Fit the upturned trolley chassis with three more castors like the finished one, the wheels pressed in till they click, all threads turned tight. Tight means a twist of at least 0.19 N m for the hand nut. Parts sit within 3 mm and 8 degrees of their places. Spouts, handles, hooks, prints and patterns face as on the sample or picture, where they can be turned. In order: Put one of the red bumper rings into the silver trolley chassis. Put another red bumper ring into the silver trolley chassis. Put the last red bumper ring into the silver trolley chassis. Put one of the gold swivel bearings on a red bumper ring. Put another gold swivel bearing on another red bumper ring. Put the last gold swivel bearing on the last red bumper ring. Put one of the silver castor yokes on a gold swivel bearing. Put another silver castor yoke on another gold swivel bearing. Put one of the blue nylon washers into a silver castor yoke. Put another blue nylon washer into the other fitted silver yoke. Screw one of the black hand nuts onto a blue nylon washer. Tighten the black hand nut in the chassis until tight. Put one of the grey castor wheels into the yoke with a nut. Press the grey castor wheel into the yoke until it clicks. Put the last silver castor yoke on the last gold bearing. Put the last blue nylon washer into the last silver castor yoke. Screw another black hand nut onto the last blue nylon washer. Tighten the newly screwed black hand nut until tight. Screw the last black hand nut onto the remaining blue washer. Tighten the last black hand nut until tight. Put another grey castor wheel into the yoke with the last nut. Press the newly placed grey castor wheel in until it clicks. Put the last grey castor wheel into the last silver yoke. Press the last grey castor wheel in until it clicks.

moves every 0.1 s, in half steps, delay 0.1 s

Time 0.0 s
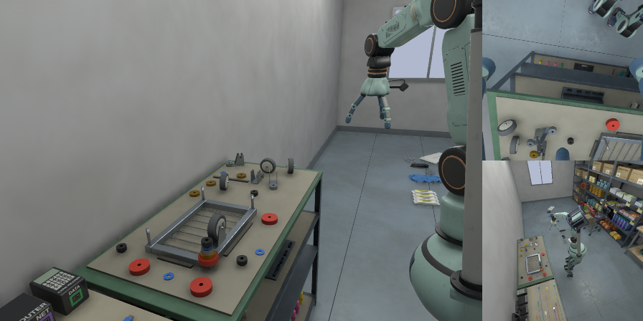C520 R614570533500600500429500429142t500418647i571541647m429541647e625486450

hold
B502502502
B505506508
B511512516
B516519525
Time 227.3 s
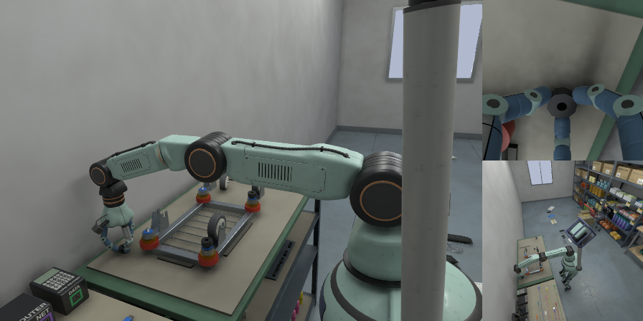C520 R402644463500600500427500569028t500478646i518510646m480511646e480563430

Rt500506497i491496496m508496496
Rt500508496i488494494m511494495
Rt500509496
Ri488494494
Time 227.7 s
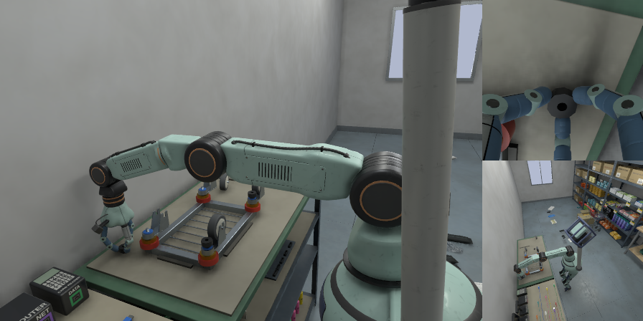C520 R402644463500600500427500569027t500479645i518510646m481511645e480563430

Rm511493495
Rt500508497
hold
R500498500500498500500
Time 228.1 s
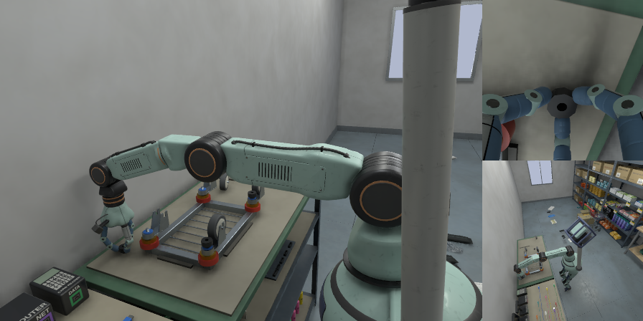C520 R402644463500600500427500569027t500479646i518510645m480511645e480563430

R503480500500494500500
R508456500500488500500
R520432501500468500500
R533420500499446499500
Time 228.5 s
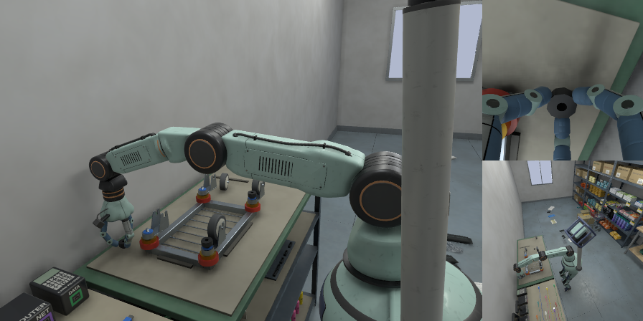C520 R404638463500600500422500563027t500478646i518510645m480511645e481558430

R540426499499434499500
R541438500500432500500
R542448502500432500500
R542454502499432499500
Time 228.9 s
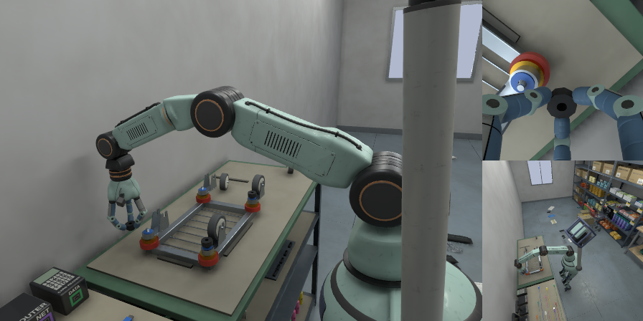C520 R412623463499600500402499519027t500478646i518510645m480511645e487537429

R541460500499430499500
R538462500499432499500
R533470500500444500500
R523480501501462499500
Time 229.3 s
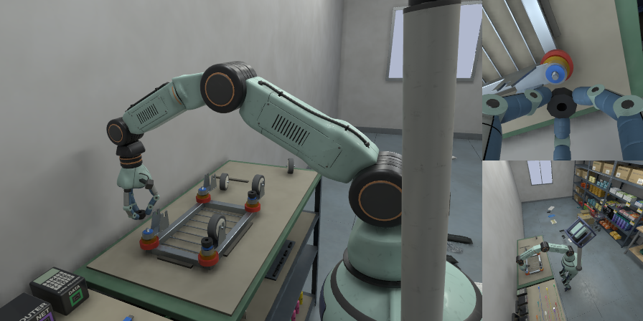C520 R421614463500600500405500469027t500478646i518510645m480511645e493523428

R511488500500480497500
hold
R500500500
R500500500500500500500
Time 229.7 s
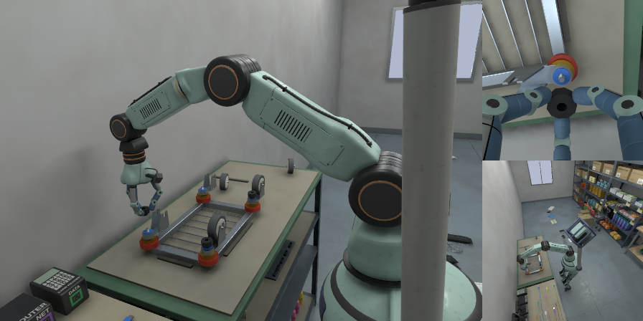C520 R423612463501600500410501457027t500478646i518510645m480511645e496520427

R500500500
R500502500
R500514500m512495495
R501526501499500501500
R501536501
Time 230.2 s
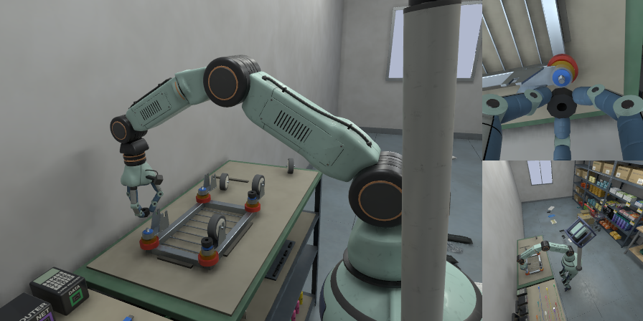C520 R423614463500600500410500457027t500478646i518510645m481511645e495520427

R501542501499500501500
R501538499
R501528499
R500520500
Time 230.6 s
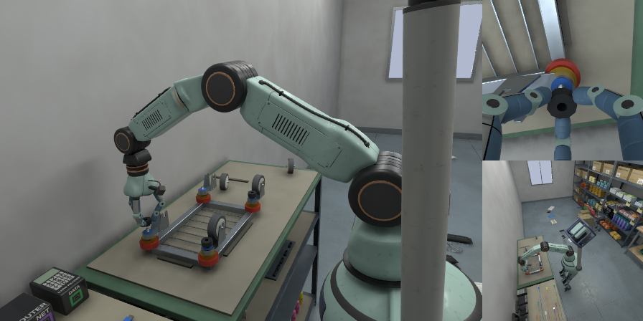C520 R423622463500600499410499457027t500479646i518510645m481511645e494523429

R500514500
R500510500
R500508500
Rt500507498i490496496m509494496
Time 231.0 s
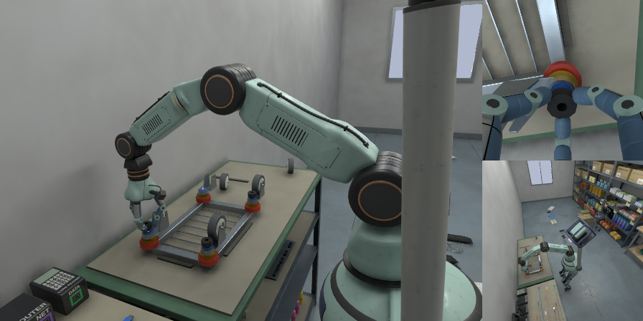C520 R423625463500600499410499457027t500479646i518510645m481511646e493524429

R500502500
Rt500507497i489495495m510494495
Rt500508497i488495495m511494495
Rt500509496i487494494m512493494
hold
R500502500503508500500m513493494
R500502500503542500500
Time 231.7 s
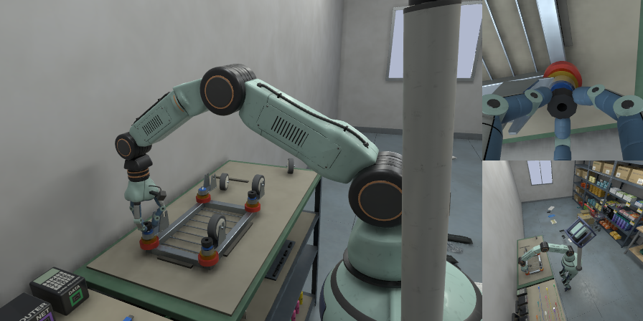C520 R423625463500600499409499458027t500479646i518510645m481511645e493525429

R500502500501580499500
R500502500499600499500
R500502500500604500500
R501502499500604500500
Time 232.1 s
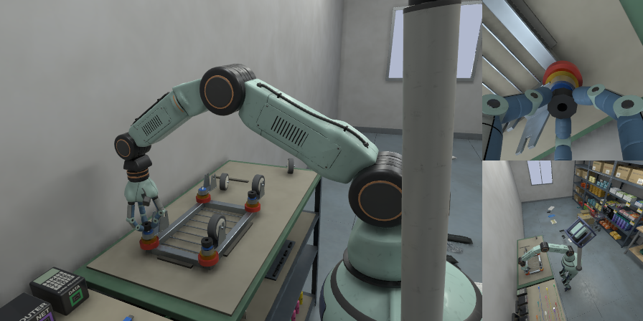C520 R423625463500600500401500515027t500479646i518510645m481512645e493525429

R501502499500602500500i486494493m511491494
R500502500500604500500
R501502499500604500500
R501502499499602499500
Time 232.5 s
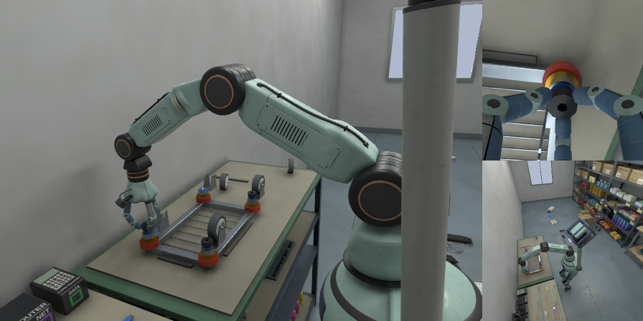C520 R423625463499600500440499580026t500479645i518510645m481512645e493524429

R503502500499598499500
R503502500500574500500
R501502499500548500500
R501502499500538500500
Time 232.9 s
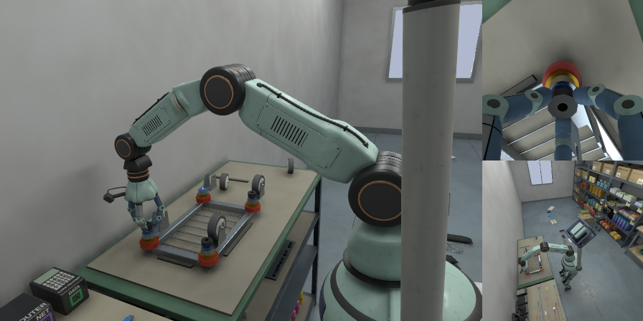C520 R423625463499600500497500600027t500479645i518510645m481512645e493525429

R501502499500534500500
R503502497500532500500
R503502497499538499500i485495494
R501502499499562499500
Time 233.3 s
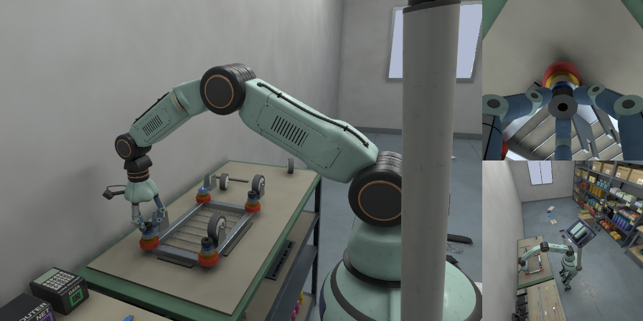C520 R423626463499600500523500597027t500479645i518510645m482512645e493524429

R501502499501588499500
R503502497501600499500
R503502497500604500500
R503502497499602499500
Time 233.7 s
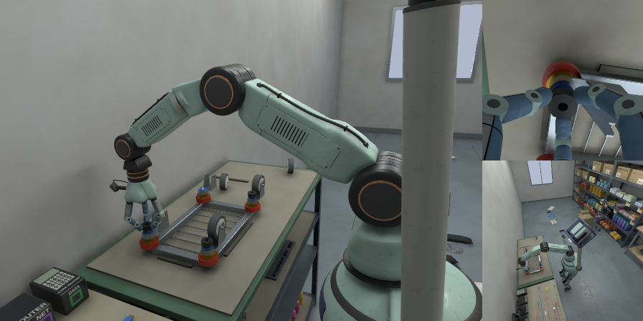C520 R423626463500600501578500563027t500479645i518510645m482512645e493525429

R503502497499602499500
R501502499500602500500
R500502497500596500500i484495493m510491495
R500502497500562500500
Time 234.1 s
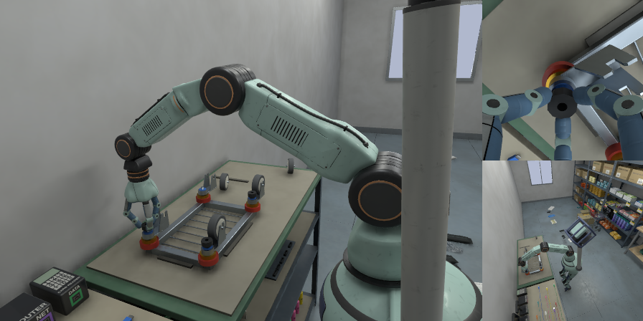C520 R423626463500600500600500492026t500479646i518510645m482511645e493525429

hold
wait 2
R500500497t500505498i492497497m505496498
R500498497t500501500i499500500m501500500
R500494497500488500500t500498500i502501500m498501500
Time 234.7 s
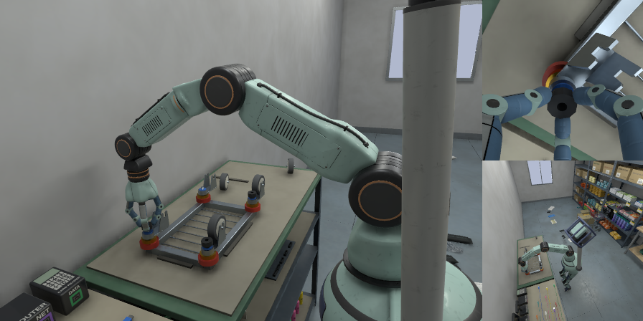C520 R423626463500600500597500474027t500478646i518510646m481511645e493525429

R500490500500470500500
R500492500500434500500
R499496501500400500500m500500499
R500498500499384499500m501500500
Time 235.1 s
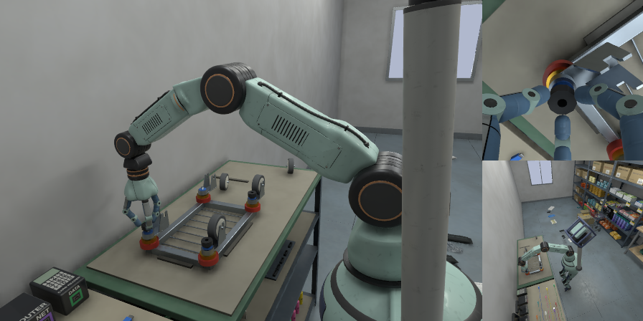C520 R423624463500600501600500509031t500476646i520512646m479512645e493524429

R500500500499382499500
R500500500499382501500
R500500500499380501500
R500500500500382500500
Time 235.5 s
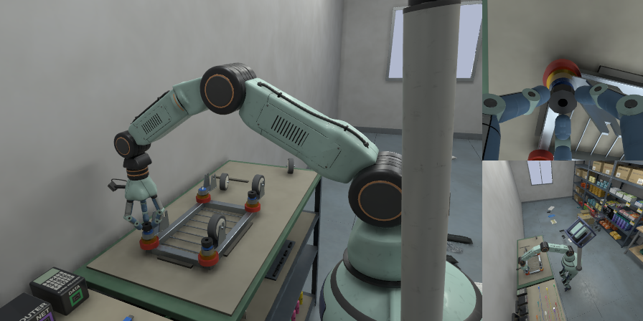C520 R423624463500600500556500583031t500476646i520512646m480512645e493524429

R500500500500382500500
R499500501499382501500
R500500500499380501500
R500500500500380500500t500499500i501501500m499500500
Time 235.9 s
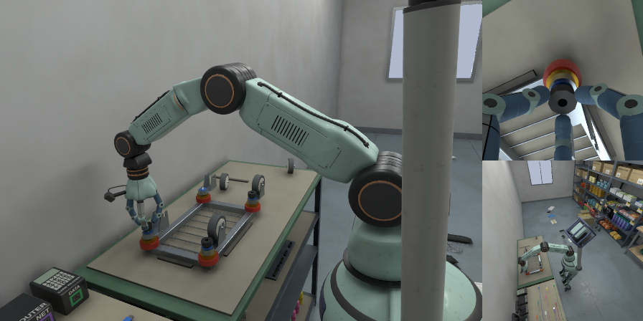C520 R423624463500600500471500596031t500476646i520512646m480512645e493524429

R500500500500380500500i502501501m498501501
R500500500500382500500t500498501
R500500500500382500500i502501501m498501501
R500500500500382500500
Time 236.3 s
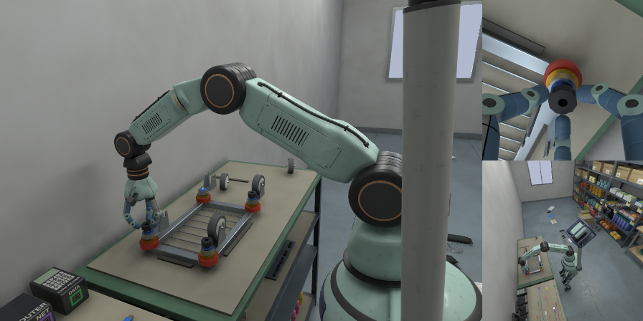C520 R423624463500600500407500537034t500475646i521513646m479513646e493524429

R500500500500382500500t500499500
R500500500500382500500
R500500500500380500500
R500500500500380500500
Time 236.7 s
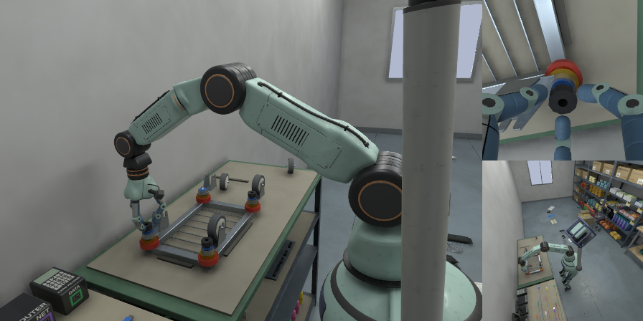C520 R423624463500600500412500452036t500474646i522513647m478513646e493524429

R500500500500380500500
R500500500500382500500
R500500500500382500500
R500502500500382500500
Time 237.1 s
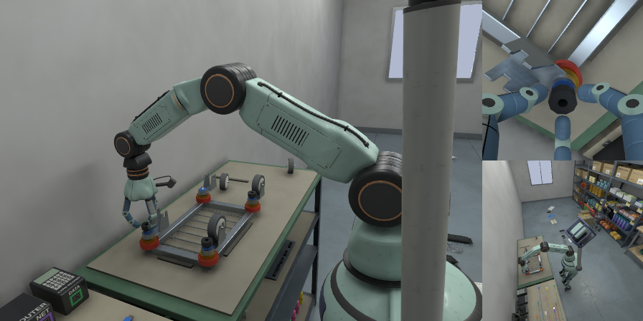C520 R423624463500600500483500402036t500474646i522513647m478513646e493524429

R500502500500382500500
R500504500500382500500
R500506500500390500500
R500506500500430500500
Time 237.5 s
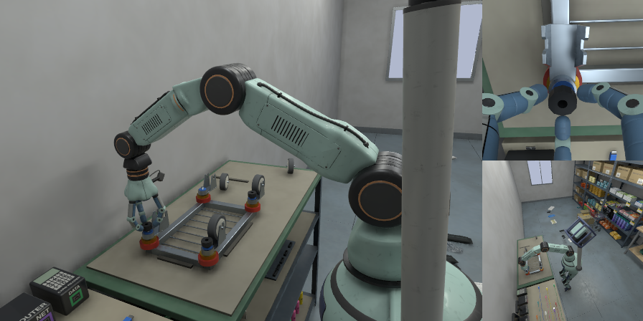C520 R423625463500600500565500424036t500474646i522513647m478513646e493524429

hold
R500500500500496500500
hold
hold
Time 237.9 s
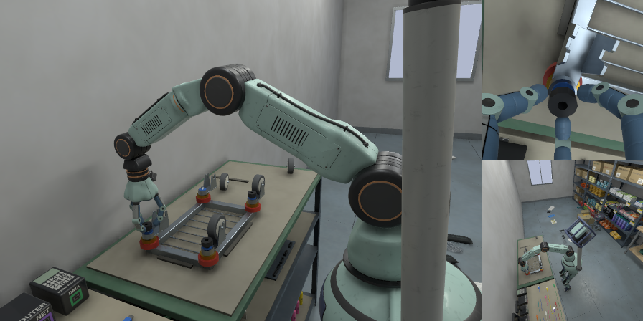C520 R423625463500600500579500439036t500474646i522513647m478513646e493525429

R500500500500504500500t500505500i496497500m504498500
R500500500500508500500
Rt500505500i495497500m504498500
R500500500500504500500t500501500i499500500m500499500
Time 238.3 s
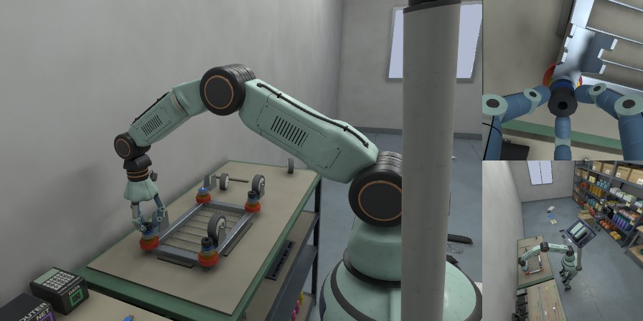C520 R423625463500600500577500436030t500477647i520511647m480512647e493525429

R500500500500504500500t500504498i494497497m506496497
R500500500500512500500t500509496i488493494m512493494
R500500500500550500500t500512495i484491492m515491492
R500500500500588500500
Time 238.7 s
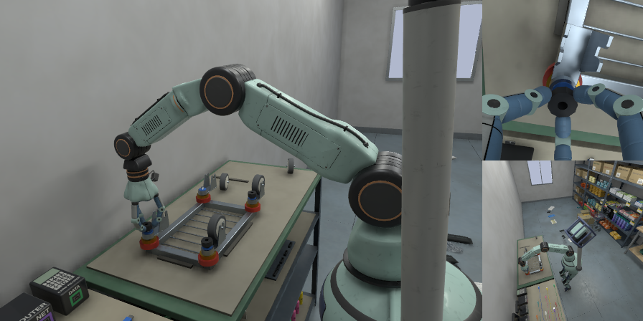C520 R423625463500600500571500429027t500479646i519510646m481512646e493525429

R500500500500606500500i485493492m513491493
R500500500500610500500
R500500500500612500500
R500498500500610500500
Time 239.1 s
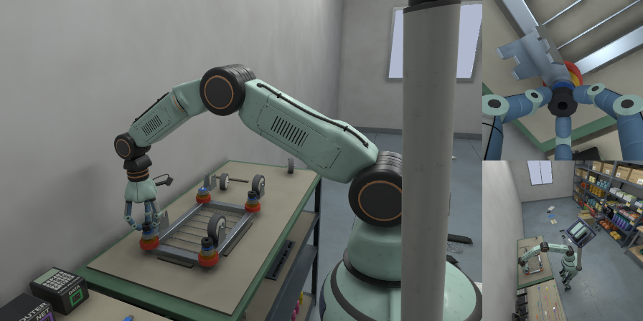C520 R423625463500600500500500400027t500479646i519510646m482511646e493525429

R500498500500612500500
R500500500500612500500
R500500500500612500500i484494493m512490494
R500498500500612500500
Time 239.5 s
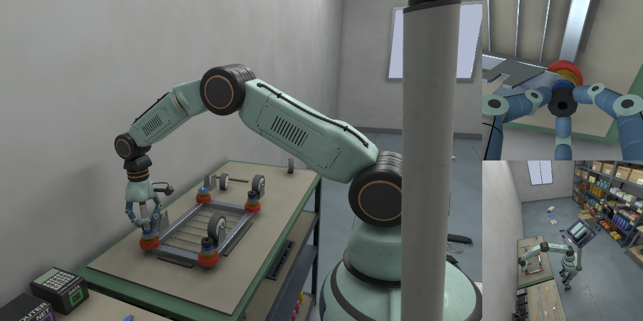C520 R423625463500600500426500433027t500479646i519510646m482511646e493525429

R500498500500610500500
R500500500500610500500
R501500501500610500500
R501500501500612500500
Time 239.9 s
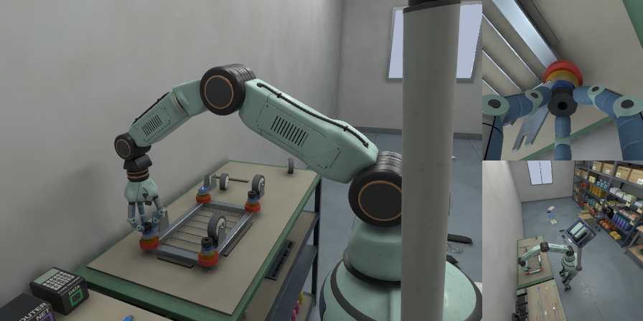C520 R423625463500600500400500509027t500479646i518510646m482511646e493525429

R500500500500610500500
R500500500500610500500
R501500501500610500500
R501500501500612500500
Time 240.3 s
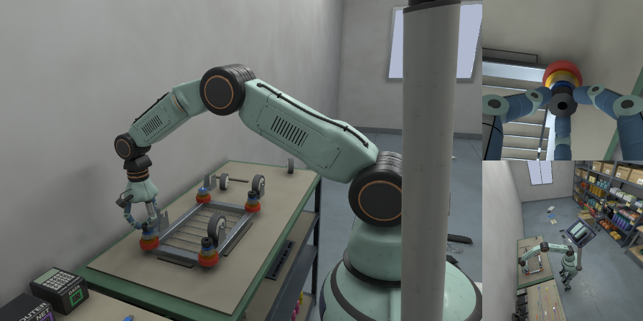C520 R423625463500600500439500579027t500479646i518510646m482511646e493525429

R500500500500612500500
R500500500500610500500
R500500500500612500500
R501500501500612500500
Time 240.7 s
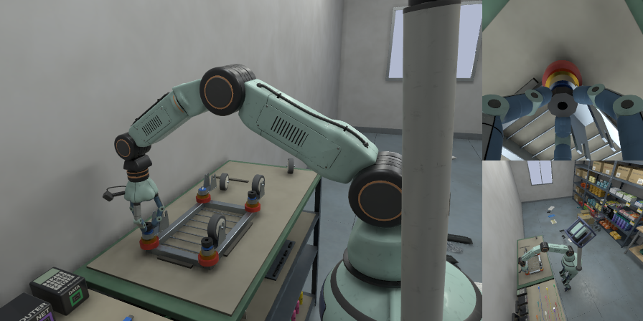C520 R423625463500600500518500598027t500479646i518510646m482511646e493525429

R501500501500610500500
R500500500500612500500
R500500500501610499500
R500500500501612499500
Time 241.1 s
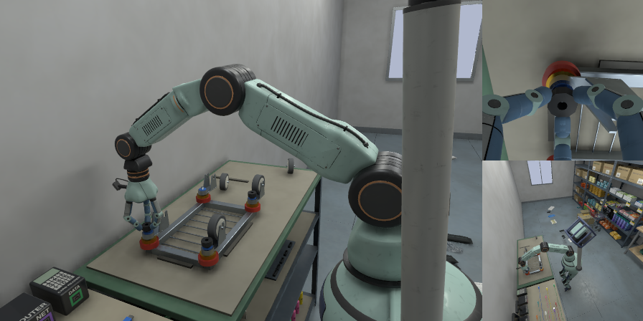C520 R423625463500600500585500553027t500479646i518510646m481511646e493525429

R500500500500610500500
R500500500500604500500
R500500500500564500500
R500500500500522500500
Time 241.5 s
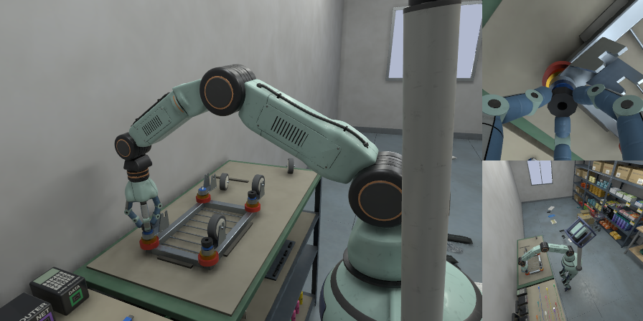C520 R423626463500600500598500480027t500479646i518510646m481511646e493525429

R500498500500504500500
hold
Rt500508496i489495495m510493495
Rt500503499i496498499m504498499
R500496500500498500500t500499500i501501500m499500500
R500494500500488500500t500497500i502502500m497501500
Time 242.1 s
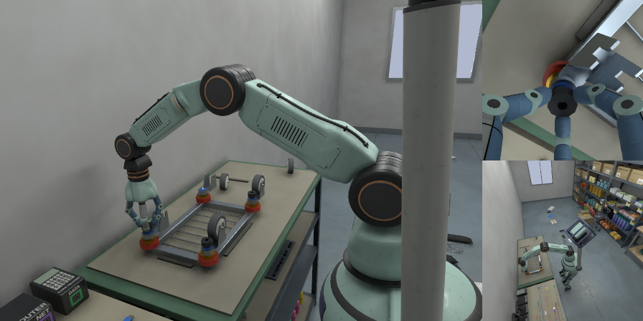C520 R423625463500600500597500476028t500478646i519510647m481511647e493525429

R500492500500472500500t500497500i502502500m497501500
R500494500500438500500
R500496500500402500500i502501500m499501500
R500498500500386500500t500499500
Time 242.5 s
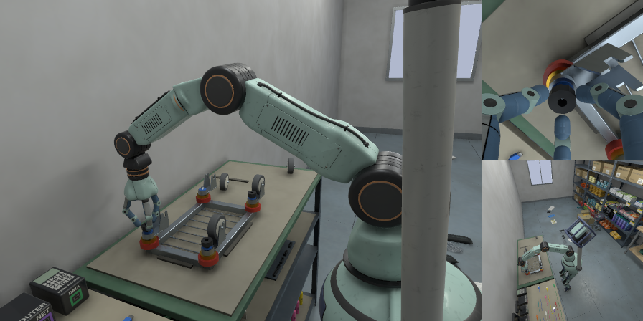C520 R423624463500600500599500510034t500475646i521512647m478512647e493524429

R500500500500382500500
R500500500500380500500t500499500
R500500500499382501500
R500500500499382501500
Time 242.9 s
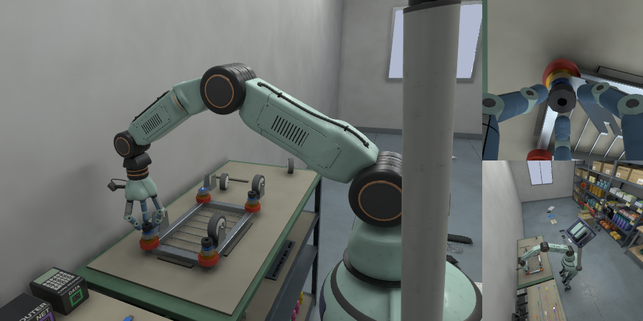C520 R423624463500600500555500583036t500474646i522513647m478513647e493524429

R500500500500380500500
R500500500500382500500
R500500500500382500500
R500500500500382500500
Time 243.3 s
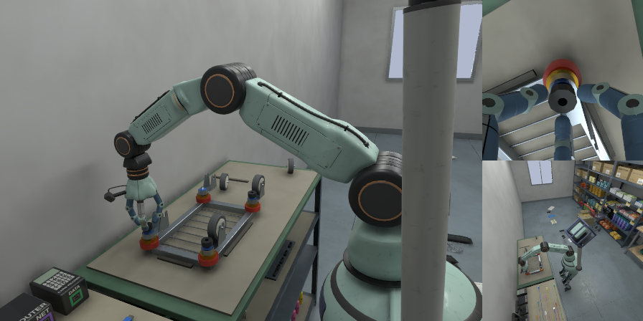C520 R423624463500600500470500596036t500474646i522513647m478513647e493524429

R500500500500382500500
R500500500500380500500
R500500500499380499500
R500500500499382499500
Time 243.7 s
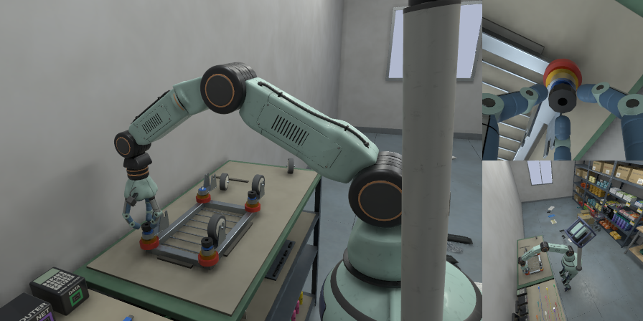C520 R423624463500600500407500538036t500474646i522513647m478513647e493524429

R500502500500382500500
R500500500500382500500
R500500500500382500500
R500500500499380501500
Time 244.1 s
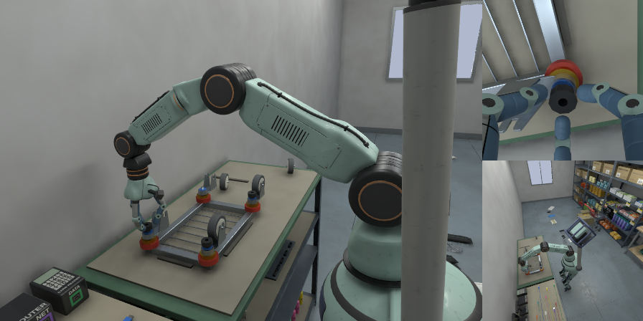C520 R423624463500600500412500452036t500474646i522513647m478513647e493524429

R500500500499382501500
R500500500500382500500
R500500500500382500500
R500500500500382500500
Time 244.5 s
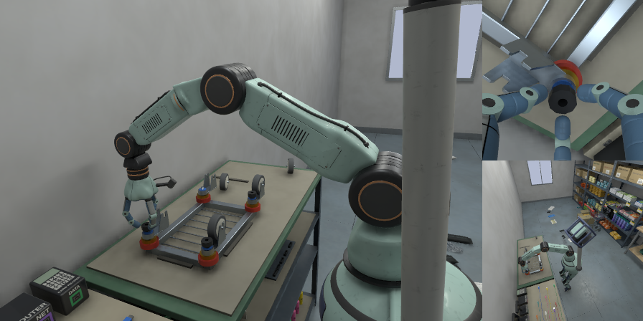C520 R423624463500600500482500402036t500474646i522513647m478513647e493524429

R500502500500382500500
R500506500500380500500
R500508500499390501500
R500506500499430501500
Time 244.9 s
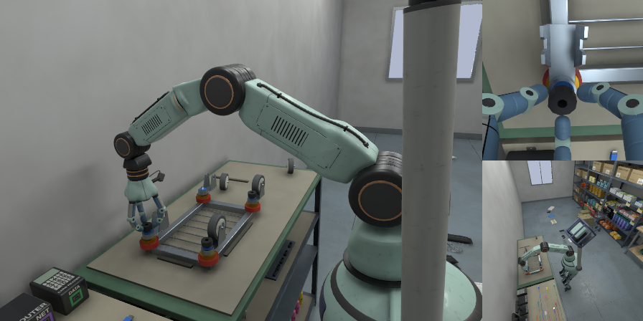C520 R423625463500600500564500423036t500474646i522513647m478513647e493525429

hold
hold
hold
R500500500501504501500t500505500i496498500m504498500
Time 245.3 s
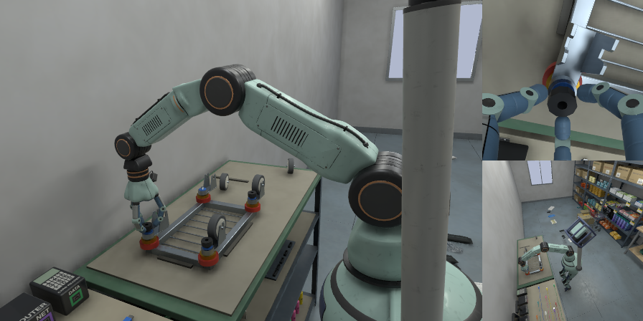C520 R423625463500600499578500438036t500474646i522513647m478513647e493525429

R500500500500506500500
R500500500500506500500t500505500i496497500m504498500
Rt500499500i495497500m501500500
R500500500500504500500t500504498i495497497m505496497
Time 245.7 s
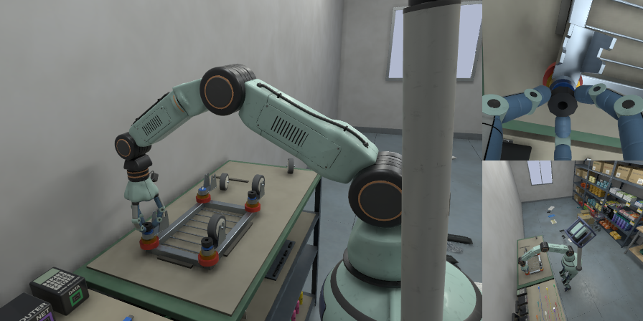C520 R423625463500600500576500435030t500478647i520511647m480512647e493525429

R500500500500512500500t500509496i489494494m511493494
R500500500500548500500
R500500500501588499500
R500500500501608499500
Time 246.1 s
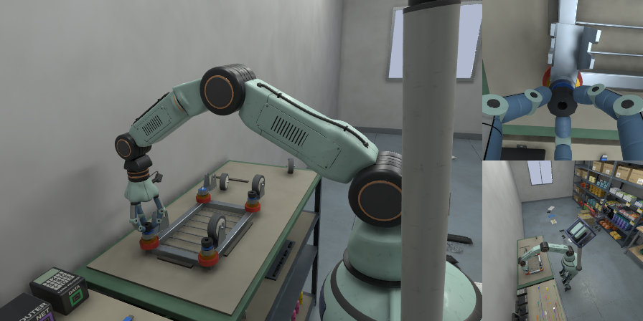C520 R423626463500600500557500418027t500478646i519510646m482511646e493525429

R500500500500610500500t500509497i488494495m511492495
R500500500500612500500t500510496i486494494m512491494
R500500500500612500500t500511495i485493493m513490493
R500500500500612500500
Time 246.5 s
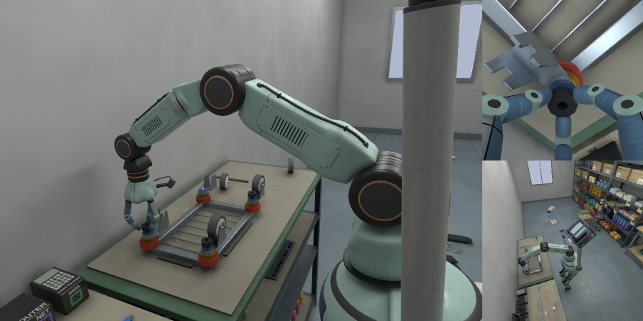C520 R423626463500600500478500402027t500479646i519510646m482511646e493525429

R500500500500610500500
R500500500500610500500
R500500500500612500500
R500500500500610500500
